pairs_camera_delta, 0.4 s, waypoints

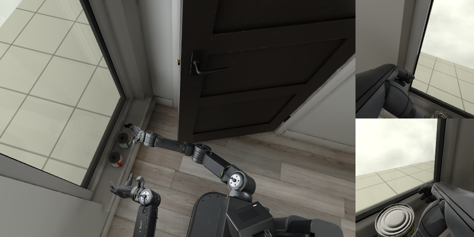R -310 103 1423, -70 41 59, -29 -91 29, 81, tips 13 -18 99, 17 100 97, 3 94 102, -10 94 99, -24 99 77. L -258 281 1068, -31 -40 86, 92 -37 15, 81, tips 13 10 103, 18 -89 104, 3 -90 105, -11 -90 102, -24 -88 86. Camera 1741, 1 -42 -91

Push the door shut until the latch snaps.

R: position x=+111 y=-14 z=-19 rotation rx=+18.4 ry=-4.4 rz=-2.6 thumb thumb_x=+0 thumb_y=+0 thumb_z=+0 index index_x=+0 index_y=-5 index_z=+3 middle middle_x=+0 middle_y=+1 middle_z=-1 ring ring_x=+0 ring_y=+2 ring_z=-1 little little_x=+1 little_y=-3 little_z=+2 | L: position x=+0 y=+0 z=+0 rotation rx=+0.0 ry=-0.1 rz=+0.0
